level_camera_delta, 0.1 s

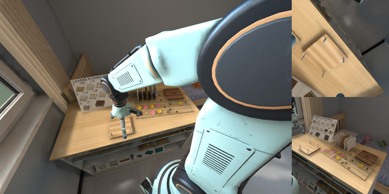R -109 468 294, 0 100 0, -80 0 -60, 142, tips 0 -82 147, 71 41 147, -71 41 147. Base. Camera 751, 0 70 72, 100 0 0

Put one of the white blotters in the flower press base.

R501500502500500500500 B507479461
